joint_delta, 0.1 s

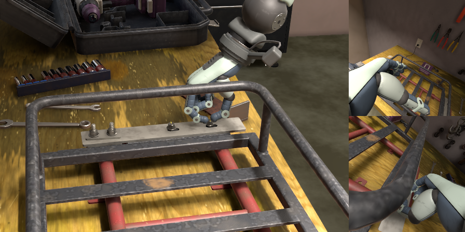R joints 140 -2 20 114 27 3 45, 523 -137 977, 3 21 -98, 84 -54 -9, 0, tips 14 30 91, 16 46 93, 6 38 53, -8 36 47. L joints 158 49 66 102 57 -16 30, 516 161 1351, 33 -78 -53, -86 -48 17, 81, tips 13 10 103, 18 -89 104, 3 -89 105, -11 -90 102. Torso joints 756. Camera 1046 505 1470, -50 -71 -50, -83 56 2

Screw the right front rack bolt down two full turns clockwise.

R496498501497501497504501t507522484i505479482m500500500r500500500 L500500500499500500499500
